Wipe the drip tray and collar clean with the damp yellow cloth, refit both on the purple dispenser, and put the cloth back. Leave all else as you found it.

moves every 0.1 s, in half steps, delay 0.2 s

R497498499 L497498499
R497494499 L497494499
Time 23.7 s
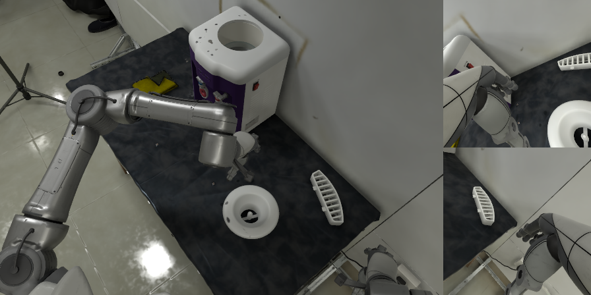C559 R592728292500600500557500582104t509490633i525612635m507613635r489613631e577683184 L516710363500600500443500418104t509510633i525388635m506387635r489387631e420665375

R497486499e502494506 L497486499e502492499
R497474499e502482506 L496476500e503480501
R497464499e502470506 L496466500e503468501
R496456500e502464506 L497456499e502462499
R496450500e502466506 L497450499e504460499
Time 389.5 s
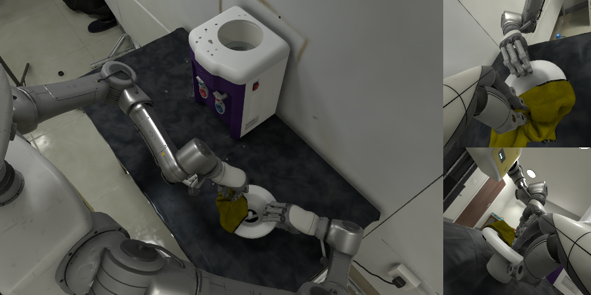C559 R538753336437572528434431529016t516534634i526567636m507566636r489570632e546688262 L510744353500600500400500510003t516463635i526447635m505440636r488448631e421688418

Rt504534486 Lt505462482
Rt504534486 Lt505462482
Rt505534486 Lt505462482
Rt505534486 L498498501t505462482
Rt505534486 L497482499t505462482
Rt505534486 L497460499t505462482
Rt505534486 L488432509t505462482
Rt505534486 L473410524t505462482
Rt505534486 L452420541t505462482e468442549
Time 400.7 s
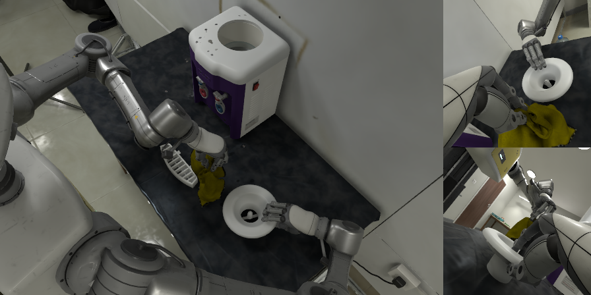C559 R538753336436572528434431528015t516534634i523566636m506565636r489570631e546688262 L493722368500600500400500510002t516462635i526446636m507440636r488448631e404675434

Rt504534486 L497498499t505462482
Rt504534486i499478491 Lt505462482
Rt504534486 Lt505462482
Rt504534485 Lt505462482
Rt504535485 Lt505462482
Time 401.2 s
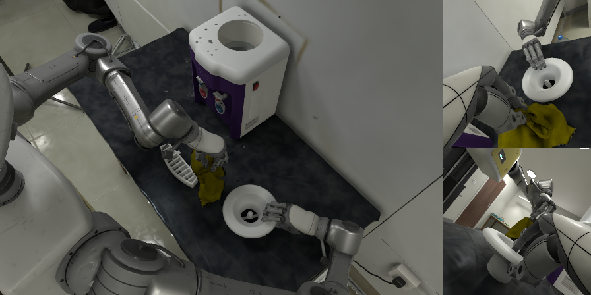C559 R538753336436572528434431528015t516534634i525566636m506565636r489570631e546688262 L493722368500600500400500510002t516462635i526446636m507440636r488448631e404675433

Rt504535485 Lt505462482
Rt504535485 Lt505462482
Rt504535485 Lt505462482
Rt504535485 Lt505462482
Rt505535485 Lt505462482
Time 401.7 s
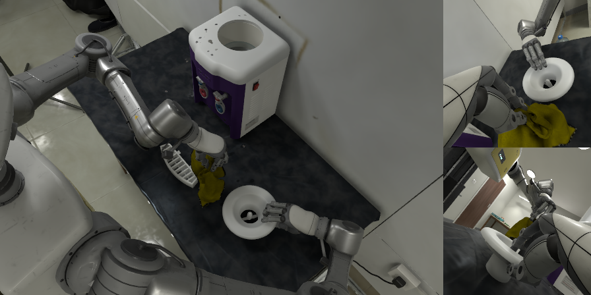C559 R538753336436572528434431529015t516534634i526566636m506565636r489571632e546688262 L493722368500600500400500510002t516462635i526446636m507440636r488448631e404675433

Rt505535485 Lt505462482
Rt505535485 Lt505462482
Rt505535485 Lt505462482
Rt505535485 Lt505462482
Rt505535485 Lt505462482
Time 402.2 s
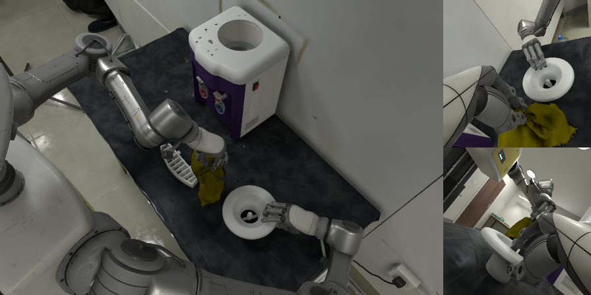C559 R538753336436572528434431529015t516534634i526566636m506565636r489571632e546688262 L493722368500600500400500510002t516462635i526446636m507440636r488448631e404675433

Rt505535485 Lt505462482
R497494499t505535485i496478490 Lt505462482
R497482499t505535485 Lt505462482
R497472499t506535485 Lt505462482
R496470500t506535485 Lt505462482
R496470500 Lt505462482
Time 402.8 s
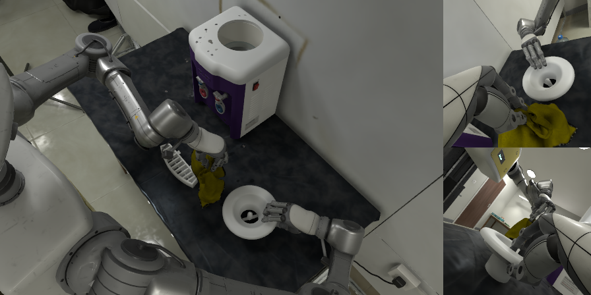C559 R539750336437572528434431529015t516534634i527565636m506565636r489571632e547686261 L493722368500600500400500510002t516462635i526446636m507440636r488448631e404675433

R498470501 Lt505462482
R498474501 Lt505462482
Lt505462482
Lt505462482
Lt505462482
